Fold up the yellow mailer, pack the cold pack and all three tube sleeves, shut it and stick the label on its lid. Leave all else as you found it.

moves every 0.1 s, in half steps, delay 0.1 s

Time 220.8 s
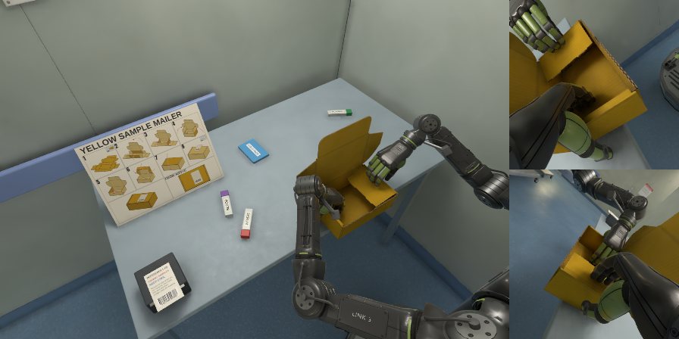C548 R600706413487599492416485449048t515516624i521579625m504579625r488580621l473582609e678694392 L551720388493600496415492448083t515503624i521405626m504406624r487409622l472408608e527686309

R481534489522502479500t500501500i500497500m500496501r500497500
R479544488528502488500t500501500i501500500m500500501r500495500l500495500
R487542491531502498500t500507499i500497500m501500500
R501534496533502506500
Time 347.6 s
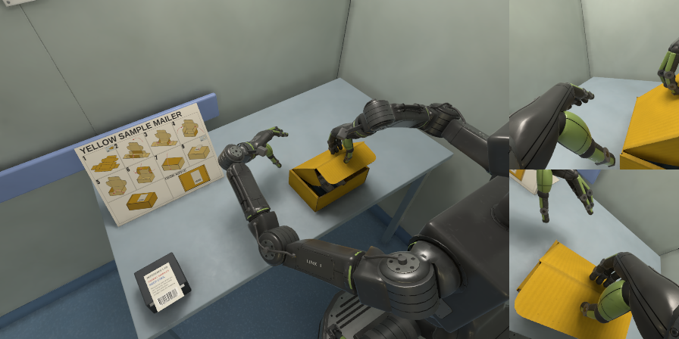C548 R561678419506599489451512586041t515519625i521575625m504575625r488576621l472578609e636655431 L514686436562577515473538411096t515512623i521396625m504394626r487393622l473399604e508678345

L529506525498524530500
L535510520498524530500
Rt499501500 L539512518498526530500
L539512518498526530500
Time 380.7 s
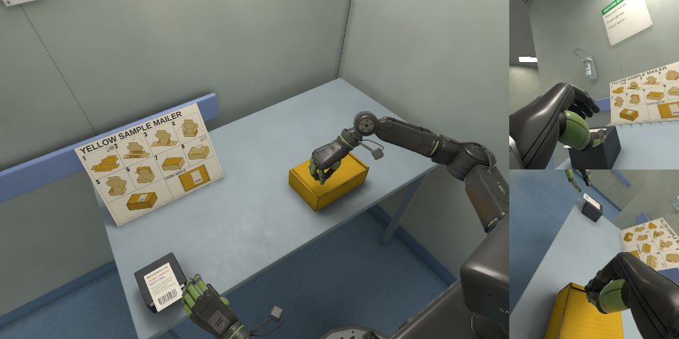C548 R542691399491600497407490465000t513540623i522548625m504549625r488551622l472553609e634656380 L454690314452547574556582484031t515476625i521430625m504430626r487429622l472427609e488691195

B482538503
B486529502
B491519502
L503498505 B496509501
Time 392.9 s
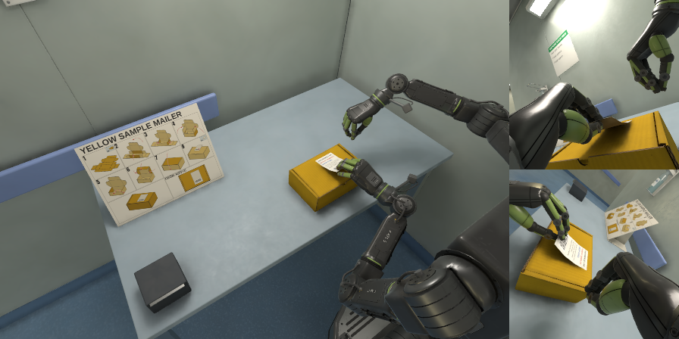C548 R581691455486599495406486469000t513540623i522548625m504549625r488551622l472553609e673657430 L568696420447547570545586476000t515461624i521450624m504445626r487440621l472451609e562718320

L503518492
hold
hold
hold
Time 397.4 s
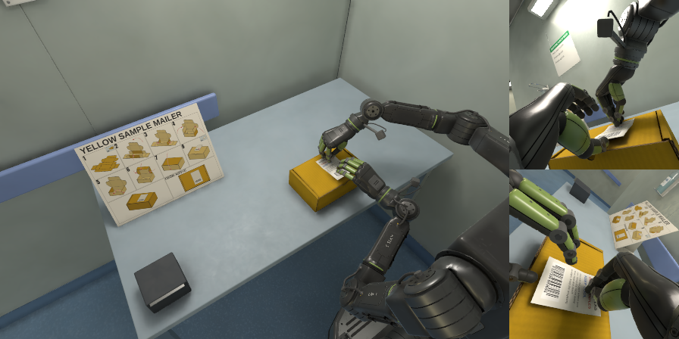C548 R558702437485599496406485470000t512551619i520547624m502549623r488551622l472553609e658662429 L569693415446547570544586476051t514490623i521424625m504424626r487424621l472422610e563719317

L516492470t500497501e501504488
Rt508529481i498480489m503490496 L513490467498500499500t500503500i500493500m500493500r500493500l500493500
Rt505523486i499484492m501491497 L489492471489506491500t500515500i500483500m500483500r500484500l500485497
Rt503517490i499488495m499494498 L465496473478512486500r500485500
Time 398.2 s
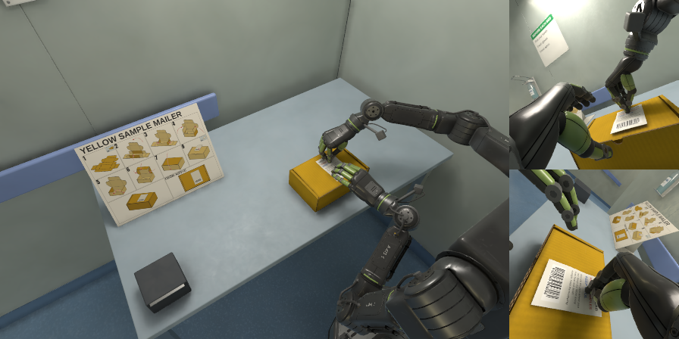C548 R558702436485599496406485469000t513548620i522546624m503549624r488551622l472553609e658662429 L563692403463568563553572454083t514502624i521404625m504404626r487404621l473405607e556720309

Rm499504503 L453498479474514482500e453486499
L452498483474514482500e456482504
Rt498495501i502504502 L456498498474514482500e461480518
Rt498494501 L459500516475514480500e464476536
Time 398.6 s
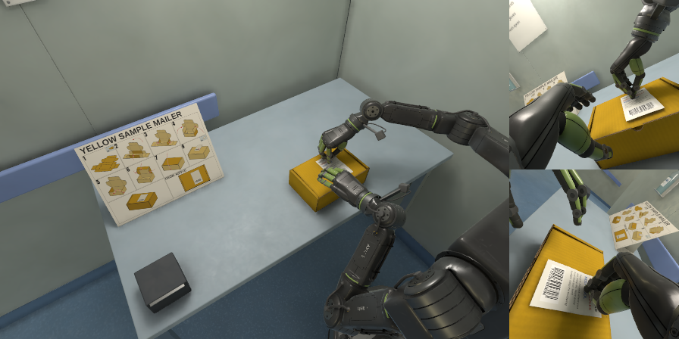C548 R558702437485599496406485469000t513547619i523547625m503548623r488551622l472553609e658662429 L553692399479583552556554437083t514502624i521404625m504404626r487404621l473405607e547716310

Rm498505504 L461500533475514480500e470472548
L464498540474514482500e473466555
Rt498495501 L464496543474514482500
Rm498506504 L466498544475514480500
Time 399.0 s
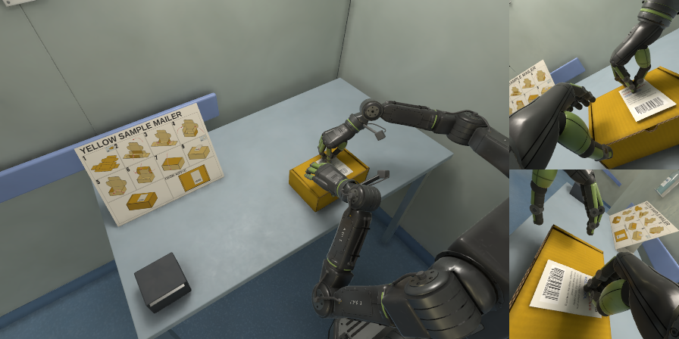C548 R558702436485599496406485469000t513545619i524549625m503547623r488551622l472553609e658662429 L545693405496593536554532422083t514502624i521404625m504404626r487404621l473405607e540709321

Ri501503501 L466500544475514480500
Rt498496501 L467502543476514482500e467452543
L471522533481512485500e464464517
L480540520487506490500e480486500
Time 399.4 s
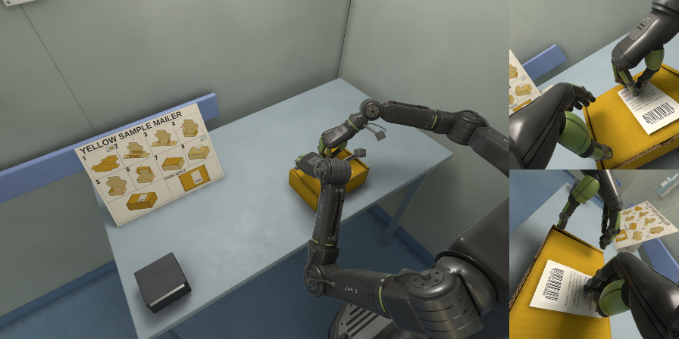C548 R558702437485599496406485469000t513544619i524550626m503547623r488551622l472553609e658662429 L539693414513598518549509413083t514502624i521404625m504404626r487404621l473405607e534700330

L490532510494502495500
hold
R506514502
Ri500502500 L501500498
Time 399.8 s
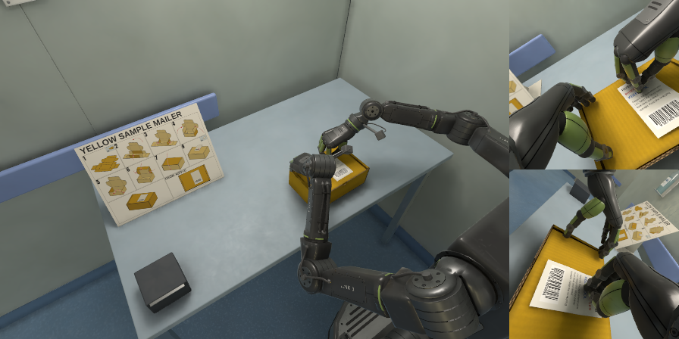C548 R558702437485599496406485469000t513544619i524550626m503547623r488551622l472553609e658662429 L537699416517598513547503412083t514502624i521404625m504404626r487404621l473405607e534700329

Ri499500500m498506504
hold
Ri498498500
L502498501
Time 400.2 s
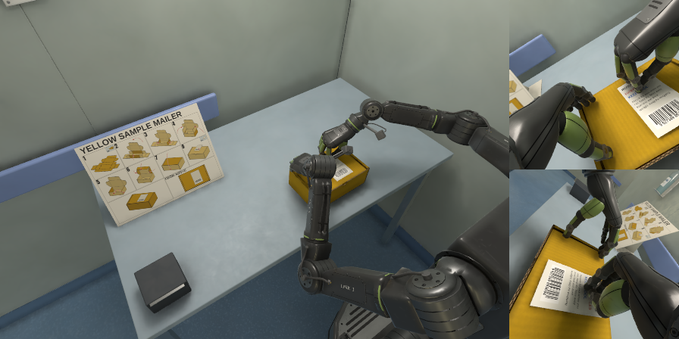C548 R558702437485599496406485469000t513543619i524551626m503548624r488551622l472553609e659662429 L537699416517598513547504412083t514502624i521404625m504404626r487404621l473405607e534701329

hold
Rt499498500
hold
Ri499500500
hold
L503502500
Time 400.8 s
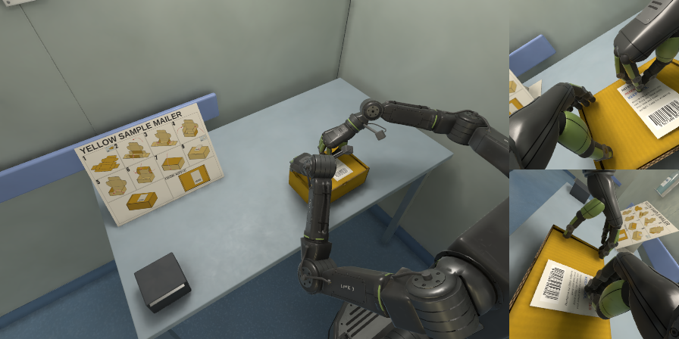C548 R558702437485599496406485469000t513541619i521549625m503548624r488551622l472553609e659662429 L537699416517598513547504412083t514502624i521404625m504404626r487404621l473405607e534701329

Rt499500501i500499500m499505504 L503508500
L500512500
L500514500
L501518498
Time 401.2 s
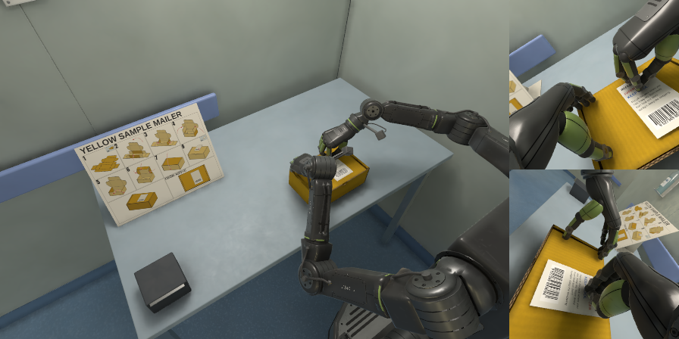C548 R558701437485599496406485469000t513541620i522549625m503548624r488551622l472553609e659662429 L537700416516598514547505412083t514502624i521404625m505405625r487404621l473405607e534701328

Ri500498499 L501518498
L500520500m499499501
Lt501500500
Rm499504502
hold
Rt498500500 Lm499498501
R506514512 L501520498t501499500m498498501
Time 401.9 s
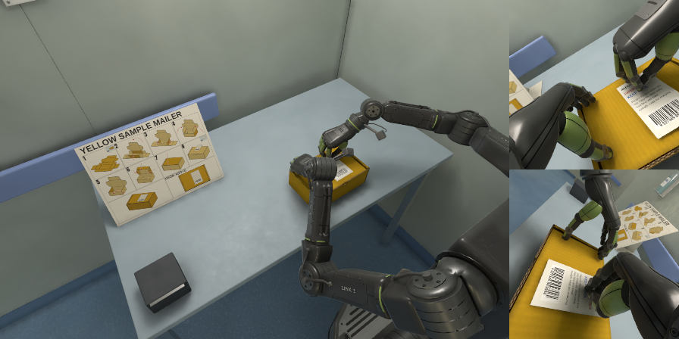C548 R558702437485599496406485469000t512542620i522549625m503549624r488551622l472553609e659662429 L537700416515598515547506412083t515503624i521404625m505405625r487404621l473405607e534702328

R514514531m499503503 L501524498
R508512529 Lm498498502
R486512505t499500501 Lm498498502
R473512486
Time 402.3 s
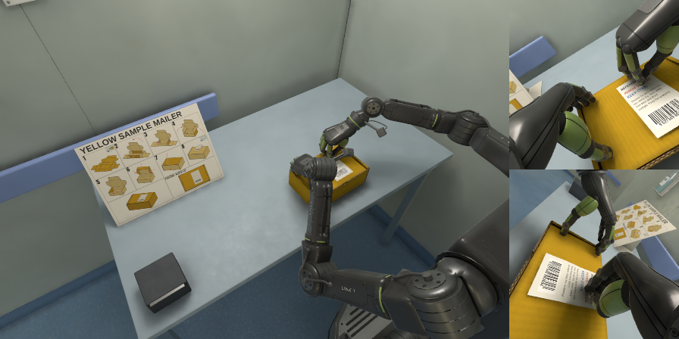C548 R559701440486599496406485469000t512542620i522548625m503548624r488551622l472553609e657662428 L537700416515598515547506412083t514502624i521404625m504404625r487404621l473405607e534702328

R473510479 L498526499
R494510485 Lt502499501
R525510494m499505503 Lm499497502
R540512498 Lt502498501
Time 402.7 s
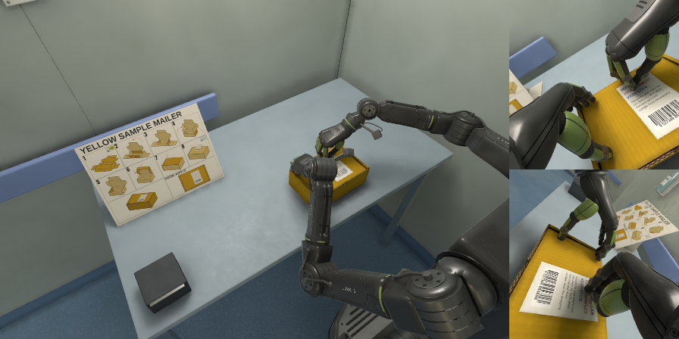C548 R556701437486599497406485470000t512542621i522549625m502550625r488551622l472553609e658663428 L537700416515598515547507412083t515503624i521404625m504405625r487404621l473405607e534702328

R535512494 Lm498496502
R515512481t502515493i499491497m500495498 Lm498496501
R490512467t504530484i498483492m501490495 Lm498496501
R486512463t505532481i497481490m502490495
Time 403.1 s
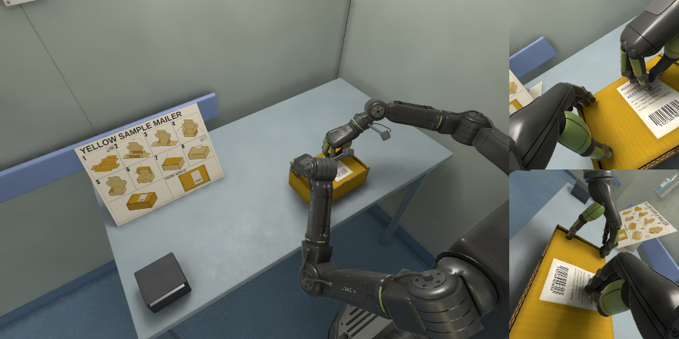C548 R561701434485599496406485470000t511546619i522546624m501551625r488551622l472553609e662663429 L537700416515598515547507412083t515503625i521404625m504405625r487404621l473405607e534702328

R498510473t503522487i499488494m502493497 Lm498495501
R520510488t502513492i501494497m502494498 Lt502498500
R540510501t501505497i502499500m502495499
R540512498t500496500i501504501m502496499
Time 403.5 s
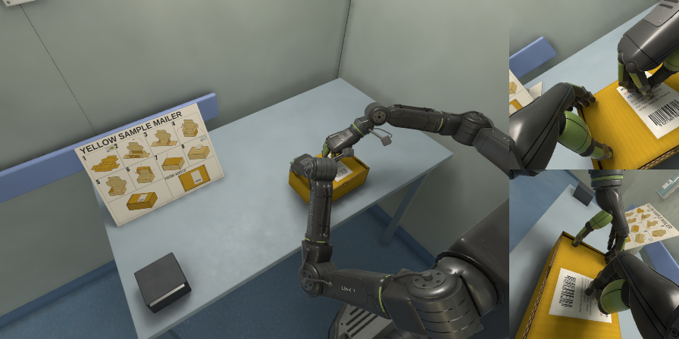C548 R562701430485599497406485469000t511550617i522541622m501554627r488551622l472553609e666664429 L537700416515598515547507412083t515502625i521404625m504405625r487404621l473405607e534702328

R518512486t499491503i500507503m502497500 Lm498495501
R495512471t499493502i500505502m501497499
R478510460
R486510466t500497501
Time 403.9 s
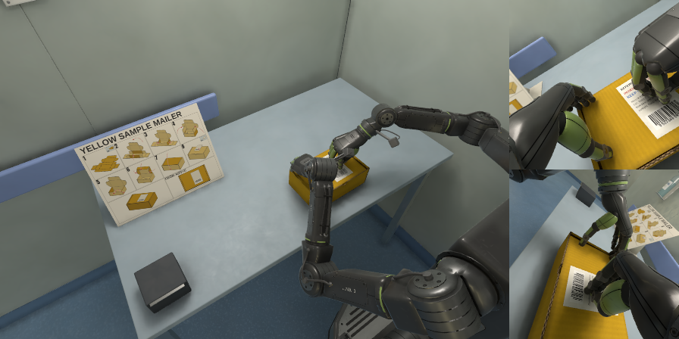C548 R565702426485599496406485470000t510544619i522547624m502550625r488551622l472553609e667664429 L537700416515598515547507412083t515502624i521404625m504404625r487404621l473405607e534702328

R514508485
R539508502 Lm498495501
R551510507
R537510498t500506498i499496498m501497499 Lm498494501
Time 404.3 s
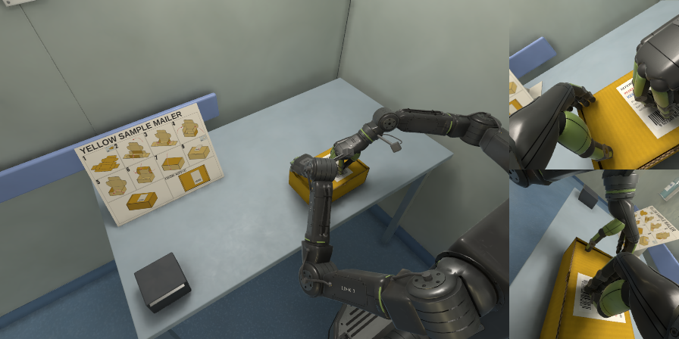C548 R568702424485599496406485470000t510543619i522548625m502552626r488551622l472553609e673664429 L537700416515598515547507412083t515502624i521404625m504404625r487404621l473405607e534702328

R509510482t502521490i498487494m501492496
R481510470t504534480i497480490m502488494
R461508465t504527484i501484493m501491496
R463508473t504519490i502493497m502493498
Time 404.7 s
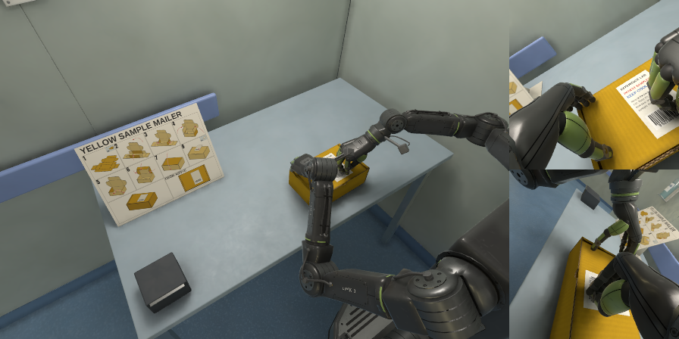C548 R569702420485599496406485470000t508548618i519538621m501552625r488551622l472553609e671665429 L537700416515598515547507412083t514502624i521404625m504404625r487404621l473405607e534702328

R480510487t503510495i502504502m502493498
Rt502502499i502508504m502495499 Lt503499500
Rt501494502i503511505m502498500
hold
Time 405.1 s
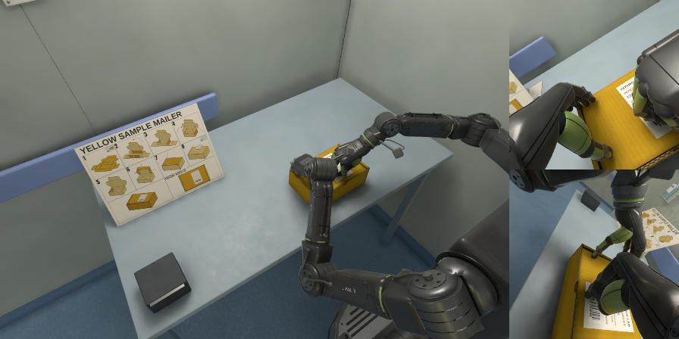C548 R565702417485599497406485470000t509547619i520539621m501553626r488551622l472553609e669665429 L537700416515598515547507412083t515502624i521404625m504404625r487404621l473405607e534702328

R505510494
R516510482m500499500
R528510487
R533510506
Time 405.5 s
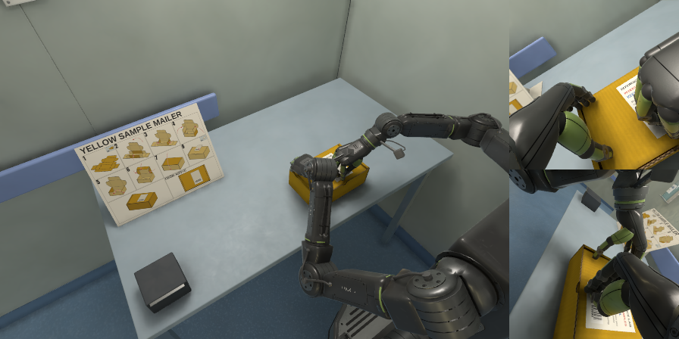C548 R567702415485599496406485469000t510544620i522547625m502552626r488551622l472553609e672665429 L537700416515598515547507412083t515502624i521404625m504404625r487404621l473405607e534702328

R538510522
R539510528t500506498i499497498m501496499 Lt502499501
R531510522t500507498i498494497
R517512514t500508498i498494497m501496498
